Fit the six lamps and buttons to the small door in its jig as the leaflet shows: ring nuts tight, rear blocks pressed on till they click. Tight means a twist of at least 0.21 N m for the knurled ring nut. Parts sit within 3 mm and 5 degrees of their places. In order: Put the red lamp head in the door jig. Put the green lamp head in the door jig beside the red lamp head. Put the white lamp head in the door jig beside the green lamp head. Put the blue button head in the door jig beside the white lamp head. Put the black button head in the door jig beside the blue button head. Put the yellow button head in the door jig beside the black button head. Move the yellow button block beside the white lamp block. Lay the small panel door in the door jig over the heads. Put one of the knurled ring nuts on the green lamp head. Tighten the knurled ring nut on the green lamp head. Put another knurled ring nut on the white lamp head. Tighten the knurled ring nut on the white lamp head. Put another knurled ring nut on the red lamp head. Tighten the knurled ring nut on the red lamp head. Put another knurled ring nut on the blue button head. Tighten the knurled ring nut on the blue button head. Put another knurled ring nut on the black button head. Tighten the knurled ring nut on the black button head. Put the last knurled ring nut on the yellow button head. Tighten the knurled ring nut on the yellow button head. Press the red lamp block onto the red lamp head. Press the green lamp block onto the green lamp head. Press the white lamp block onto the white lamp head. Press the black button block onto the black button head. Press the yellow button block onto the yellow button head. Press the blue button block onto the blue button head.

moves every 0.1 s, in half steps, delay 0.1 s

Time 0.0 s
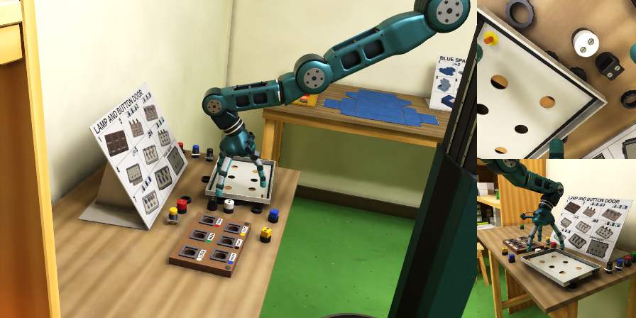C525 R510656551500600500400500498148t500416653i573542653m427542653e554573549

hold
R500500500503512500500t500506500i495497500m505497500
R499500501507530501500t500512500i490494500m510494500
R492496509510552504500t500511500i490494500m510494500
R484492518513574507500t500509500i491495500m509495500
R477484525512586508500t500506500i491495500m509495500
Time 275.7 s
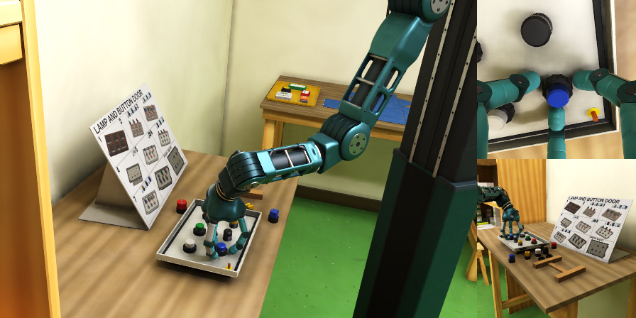C525 R503663478501600500561499421038t500473652i524514653m477513652e568595497

R500500500499388501500
R500500500499392501500
R500500500499400501500
R499500501497416503500
R499500501497454503500
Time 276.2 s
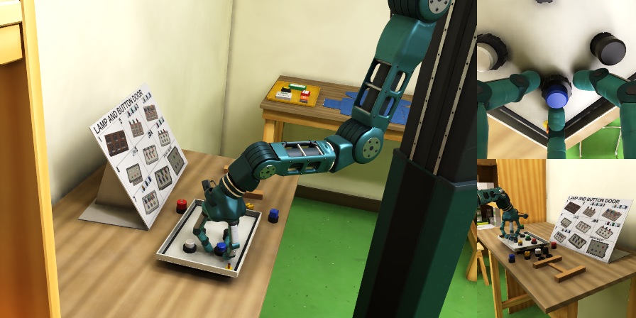C525 R504663478501600500600499508038t500473652i524514653m477513652e580600507

R499500501499486501500
hold
hold
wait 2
R503502500
hold
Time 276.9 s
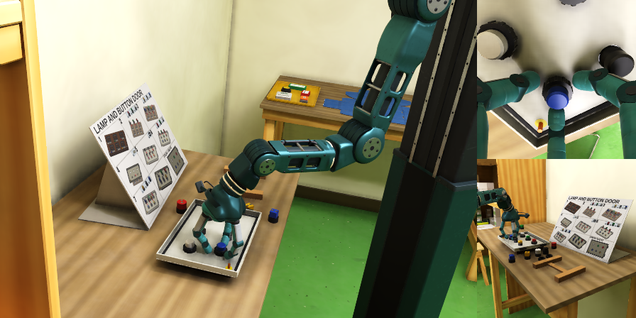C525 R503663478500600500598500520038t500473652i523514653m477513652e581601509

hold
hold
Rt500503500i496498500m503498500
Rt500508500m507496500
R500500500500502500500t500510501i495497500m508495501
Rt500504500i495497500m504498500
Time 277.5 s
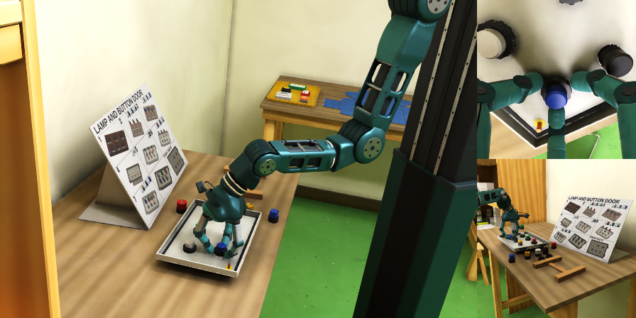C525 R504663478500600500598500520030t500477652i521512653m480512652e581601509

Rt500499500i495497500m500500499
R501502499t500506497i493496497m508496496
R500502500500502500500t500517493i482490489m520488489
R500504500t500521490i478488486m524486486
R500504500500502500500t500519491i480488487m522487487
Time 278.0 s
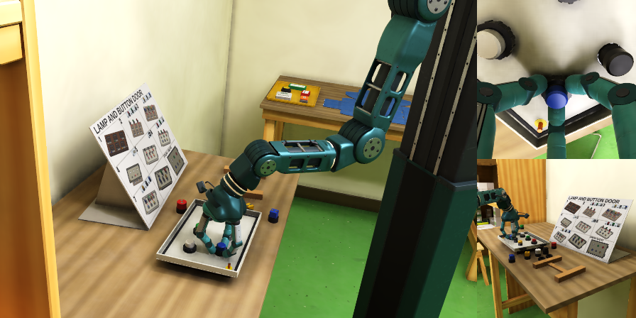C525 R504663478500600500598500519021t500481652i516509652m484509652e581601509

R500502500500508500500t500516492i481489488m520488488
R500502500499540499500i482490490m519489489
R500504500500576497500i482490489
R500504500501594499500t500518491i480488488m522488487
R500504500501598499500i479488487m523487486
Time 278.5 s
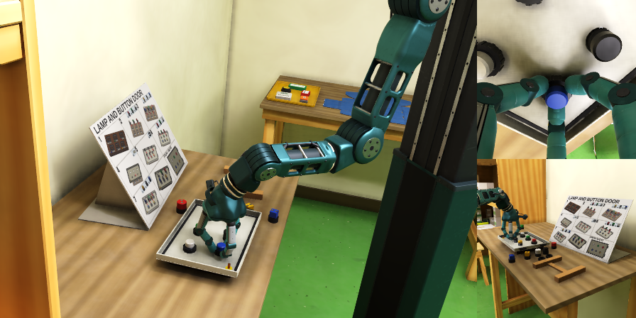C525 R504663478500600499598499480019t500482652i516509651m485509651e580600507

R500504500501598499500t500520489i477487485m524486484
R500504500501598499500t500520490
R500506500501596499500i478487486m524486485
R500506500501596499500
R500506500499596499500
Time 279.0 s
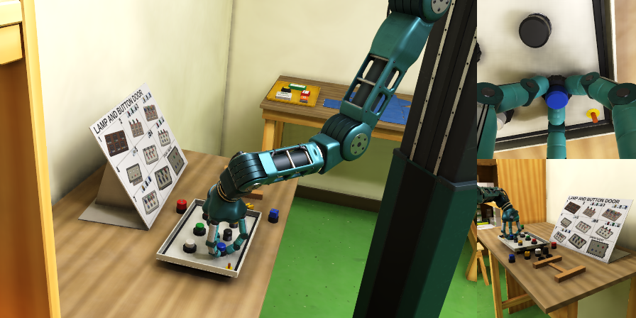C525 R504663478499600500545500411018t500482652i516509651m485508651e568595498

R500506500499598499500t500519490m523487485
R500506500500598497500
R500506500500598497500i479488487m523487486
R500506500499598499500t500519491
R500506500499596499500
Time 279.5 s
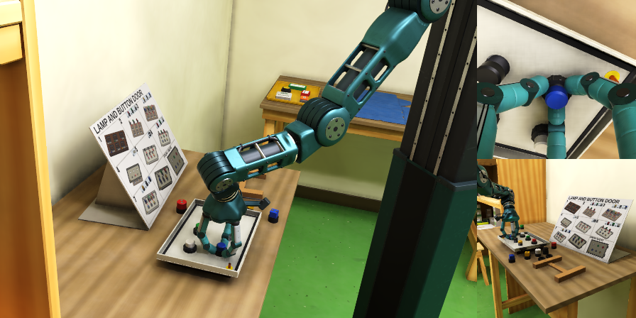C525 R504663478500600500457500410018t500482652i516509651m485509652e553585491

R500508500499596499500
R500508500499596499500t500518491m522487486
R500508500497598500500i480488488
R500508500497598500500t500517491
R500508500497598500500m521488487
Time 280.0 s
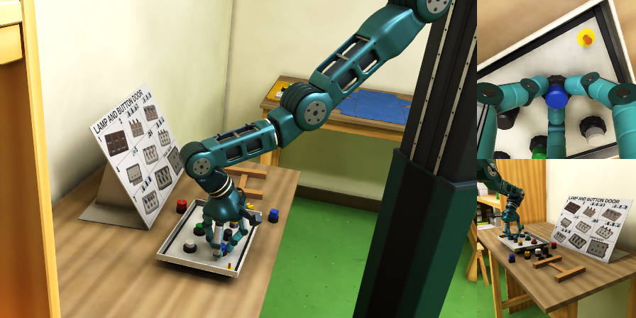C525 R504663478500600500402500478018t500482652i516509651m485509652e542578494

R500508500499596501500i481489489
R499510499500598500500
R499510499500596500500i480489488m522487486
R500510500499588501500t500518491i480488488
R500510500499580501500i479488487m523487485
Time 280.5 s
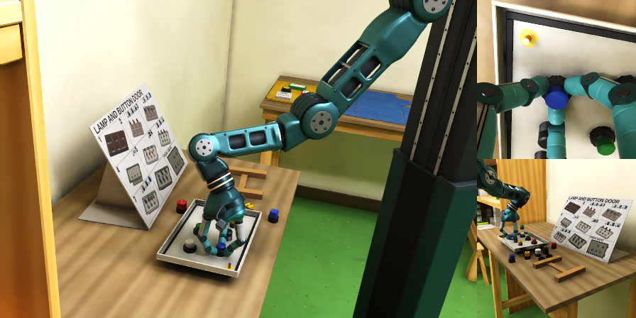C525 R504663478500600500422500562018t500483651i515509651m485509652e549586504

R500510500500576500500t500519491
R500512500500574500500t500518491i481489489m523487485
R500516500500576500500t500514493i481489489m522487486
R499520501501576501500t500514493i480488487m523487485
R499520501503576500500t500515492i478488486m524486484
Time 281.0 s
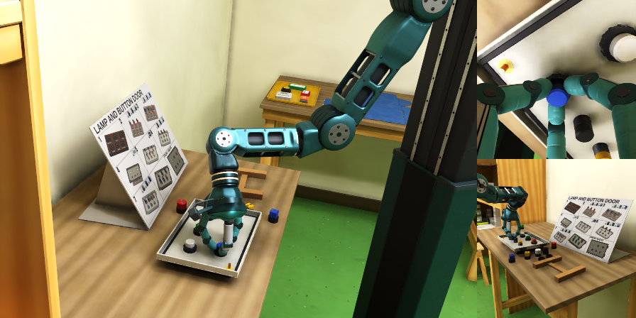C525 R504662478500600498481502598016t500486650i515509651m484509652e562594509

R499522501503576500500
R499522501503578500500
R500522503501578501500
R499524504500578500500
R502524504501576499500t500516492i475486485m526485483
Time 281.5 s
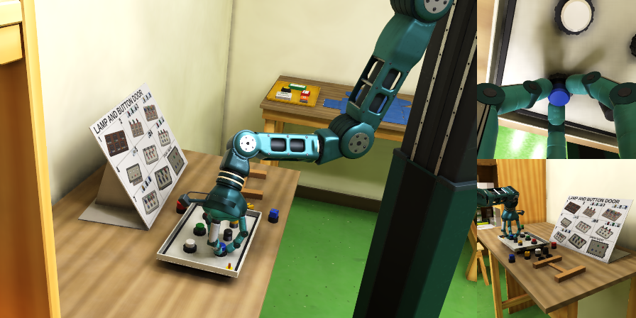C525 R504662478500600499548501588017t500486650i517510651m485509652e574599510

R502526504501576499500i475486484
R502526504501572499500m526485483
R502526504500548500500m526485483
R503526503
hold
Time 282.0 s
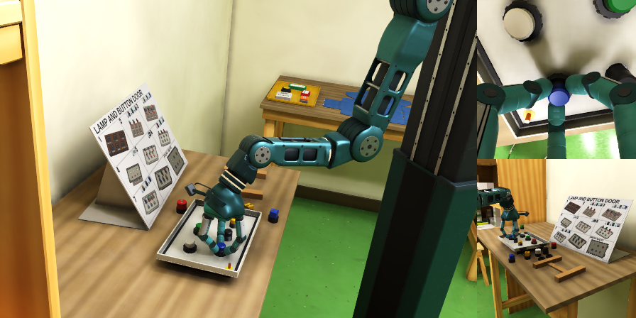C525 R503662478500600499585501552017t500487650i517510651m484509652e580600510

hold
R503526503501508499500t500513493i479488487m523487486
Rt500502498i490494494m510494493
Rt500489502i504502500m496503500
R503524503t500484503i509505502m490506501
R503516503t500482504i510506503m488507502
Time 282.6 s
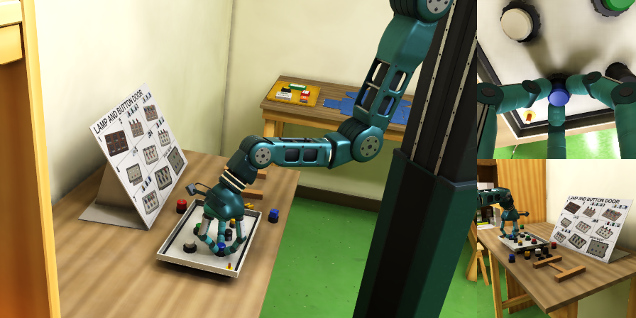C525 R503662478500600499586501551019t500485649i517510650m484509650e580600510

R503504503i512507504m487508504
R499484501t500496501i506504502m493504502
R496474502500496503500t500501500i502501500m499500500
R485466511502480504500i499499500m502499500
R473466524502462507500
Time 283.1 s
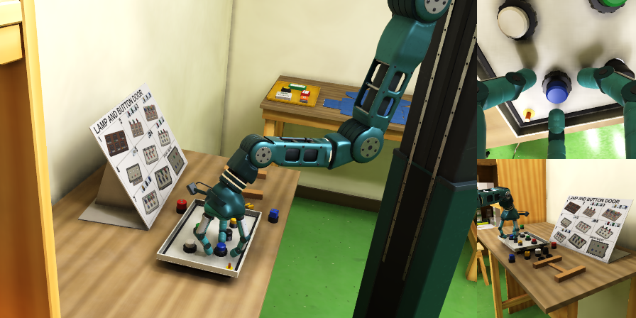C525 R504660478500600499587500550047t500469653i528516653m472516653e581601510

R459478536502440510500
R451492544503420511500i499499500
R447500552506408511500
R447502555508400512500
R451504556510398512500
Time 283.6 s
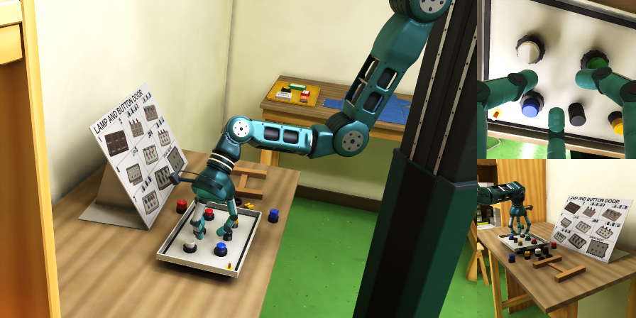C525 R493656488492600500542503591044t500470653i526515653m474515653e570598513

R458506557512398511500
R467504557514398508500
R474504555516398506500
R482504555517398505500
R489502553519398503500
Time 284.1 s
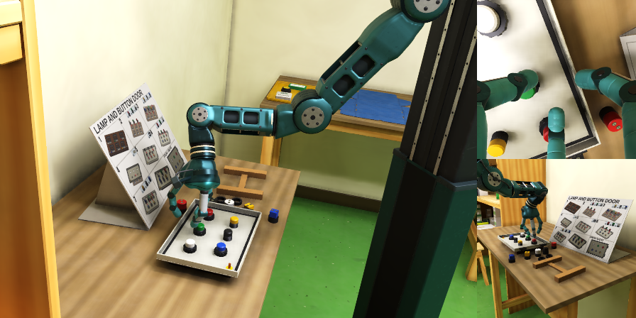C525 R483657504483599499450492586043t500470653i526515653m474515653e548586518

R495502553520398502500
R501502552520400502500
R508502551521400501500
R511504551521398501500
R516504547521398501500
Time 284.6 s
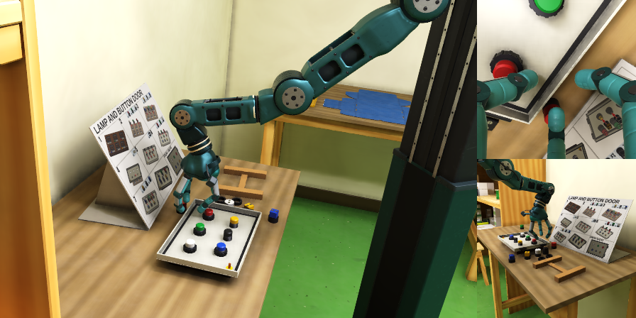C525 R482658518482598499402482507043t500470653i526515653m474515653e538578518

R520502549521398501500
R527502547520398499500
R533502547518398498500
R537502545520398496500
R544502543518396495500
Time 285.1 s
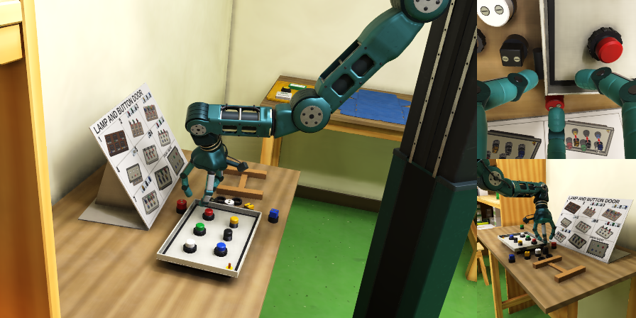C525 R489658531485599498439489422043t500470653i526515653m474515653e552589517

R551502542515396495500
R557500542514396494500
R560500541511398491500
R561502540508400491500
R558506534505410491500
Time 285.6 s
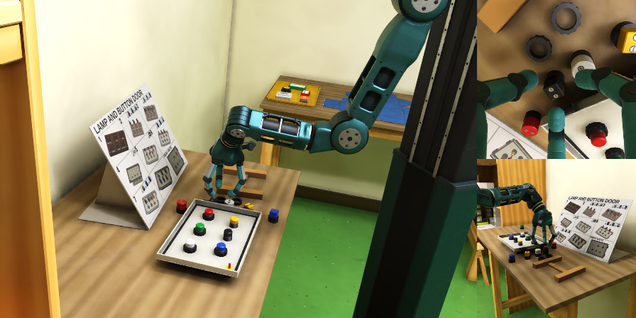C525 R503659543493600499531502405043t500470653i526515653m474515653e578600519

R554510530505424491500
R541518524504442493500
R527524514501460496500
R514518508501480499500
hold
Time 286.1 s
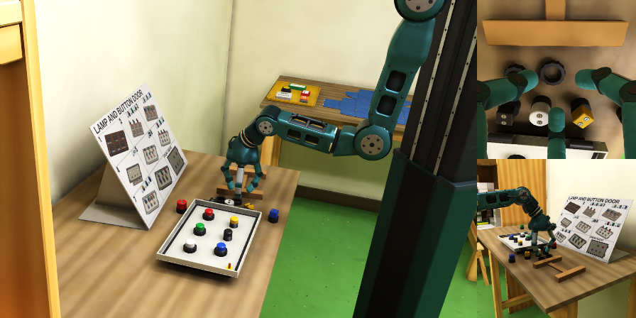C525 R515662550500600500582500442043t500470653i526515653m474515653e592602519

R501502501500498500500
hold
hold
R491508498499498499500
R484514496499496499500
